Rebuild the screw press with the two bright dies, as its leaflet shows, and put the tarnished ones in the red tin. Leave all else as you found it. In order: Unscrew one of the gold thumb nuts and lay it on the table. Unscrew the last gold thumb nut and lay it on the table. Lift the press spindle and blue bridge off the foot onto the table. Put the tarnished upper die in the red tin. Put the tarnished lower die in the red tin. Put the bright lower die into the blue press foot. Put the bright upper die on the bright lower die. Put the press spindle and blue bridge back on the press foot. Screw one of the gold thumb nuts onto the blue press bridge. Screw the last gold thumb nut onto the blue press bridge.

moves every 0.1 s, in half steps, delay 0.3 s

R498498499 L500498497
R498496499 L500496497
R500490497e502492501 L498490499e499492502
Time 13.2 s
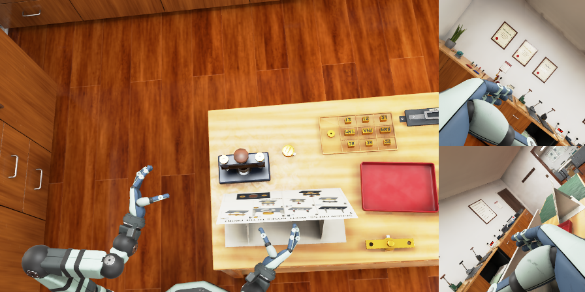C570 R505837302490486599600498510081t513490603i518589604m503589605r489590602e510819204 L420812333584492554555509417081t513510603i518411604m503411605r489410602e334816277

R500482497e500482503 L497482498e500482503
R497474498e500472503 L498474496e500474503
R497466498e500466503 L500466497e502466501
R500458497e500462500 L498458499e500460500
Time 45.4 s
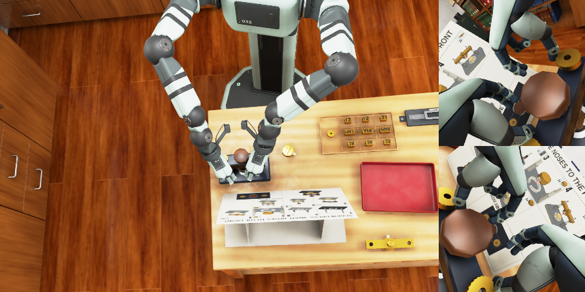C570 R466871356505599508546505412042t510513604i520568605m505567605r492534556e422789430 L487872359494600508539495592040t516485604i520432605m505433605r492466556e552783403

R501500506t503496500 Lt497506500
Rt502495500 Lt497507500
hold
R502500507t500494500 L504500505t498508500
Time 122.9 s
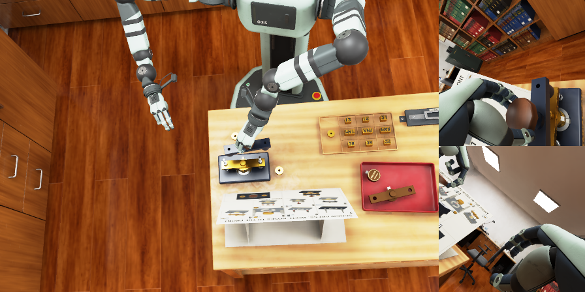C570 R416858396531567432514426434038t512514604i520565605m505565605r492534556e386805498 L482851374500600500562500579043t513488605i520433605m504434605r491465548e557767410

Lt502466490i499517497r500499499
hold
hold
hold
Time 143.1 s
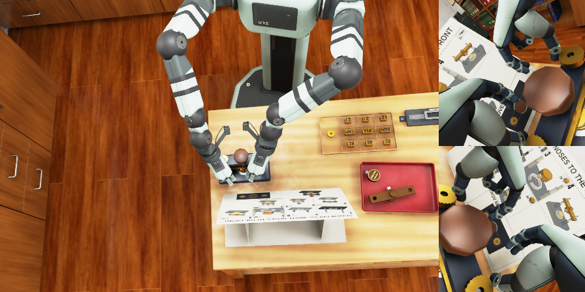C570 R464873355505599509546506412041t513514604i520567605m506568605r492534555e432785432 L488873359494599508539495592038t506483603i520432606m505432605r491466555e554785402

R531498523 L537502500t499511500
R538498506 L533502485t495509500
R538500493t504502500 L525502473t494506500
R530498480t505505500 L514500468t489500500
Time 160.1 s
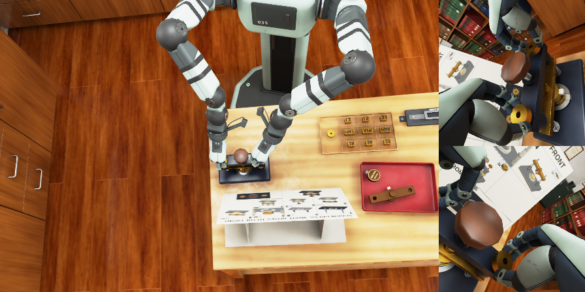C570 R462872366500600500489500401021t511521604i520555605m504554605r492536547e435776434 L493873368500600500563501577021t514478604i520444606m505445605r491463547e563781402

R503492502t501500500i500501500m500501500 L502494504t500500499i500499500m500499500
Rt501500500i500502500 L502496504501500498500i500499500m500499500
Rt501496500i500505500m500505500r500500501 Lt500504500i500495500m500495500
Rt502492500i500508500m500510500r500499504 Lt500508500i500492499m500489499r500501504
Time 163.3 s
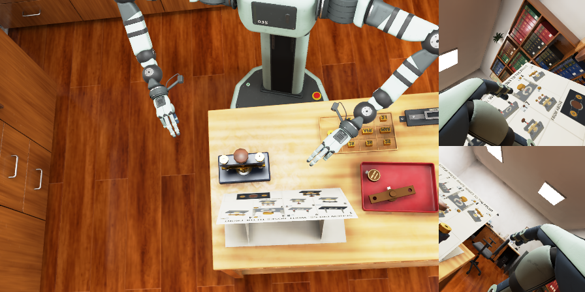C570 R420857393529571436513430429081t513489603i520588605m505590605r492534555e386803495 L542858363446574461547566559081t512510603i520411604m505410605r491466555e626803431

L530500497494500505500
L510500500
L500498503
hold
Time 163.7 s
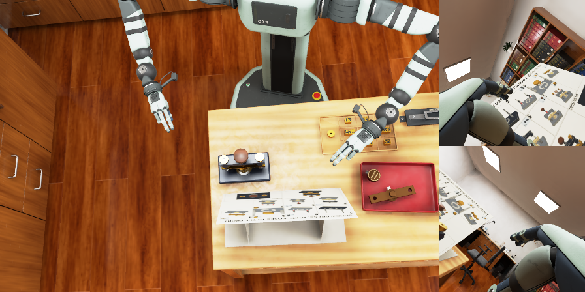C570 R416857396530567432515426434081t513489603i520588605m505590605r492534555e386806500 L558857362442567454544574552081t512510603i520411604m505410605r491466555e632809442

R500498503
hold
L499498502
hold
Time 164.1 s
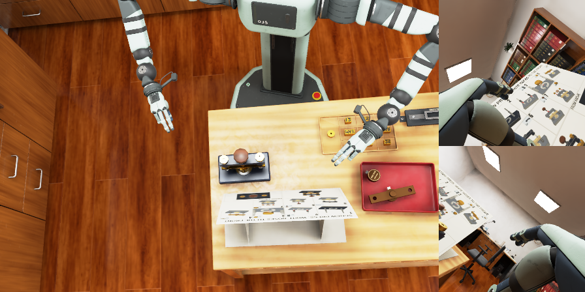C570 R416857396530567432515426434081t513489603i520588605m505590605r492534555e386806500 L558857362442567454543574551081t512510603i520411604m505410605r491466555e632809443

L499496502
hold
L500498503
hold
hold
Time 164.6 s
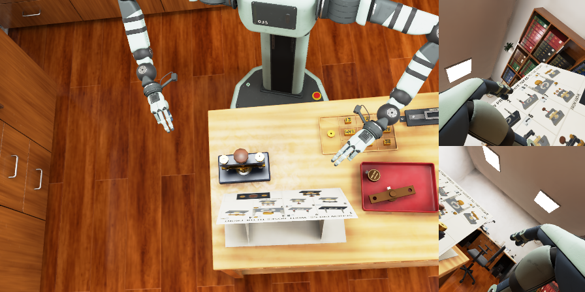C570 R416857396530567432515427434081t513489603i520588605m505590605r492534555e386806500 L558857361442567454543574552081t512510603i520411604m505410605r491466555e632809443

hold
hold
hold
hold
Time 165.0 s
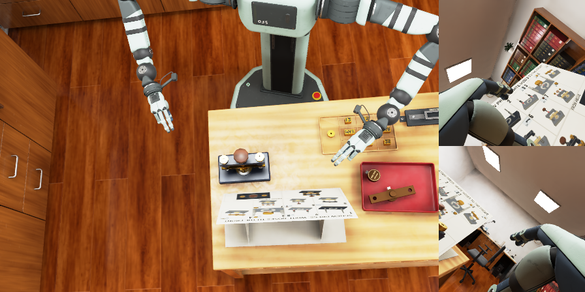C570 R416857396530567432515427434081t513489603i520588605m505590605r492534555e386806500 L557857361442567454543574552081t512510603i520411604m505410605r491466555e632809443

hold
hold
hold
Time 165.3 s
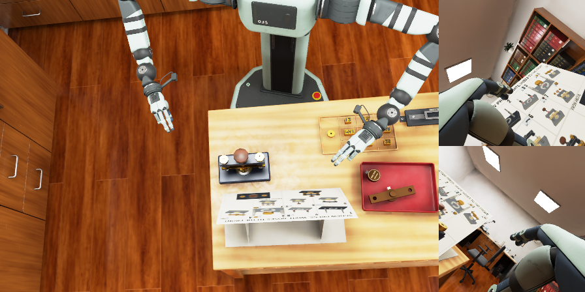C570 R416857396530567432515427434081t513489603i520588605m505590605r492534555e386806500 L557857361442567454543574552081t512510603i520411604m505410605r491466555e632809443

hold
hold
hold
hold
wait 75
done
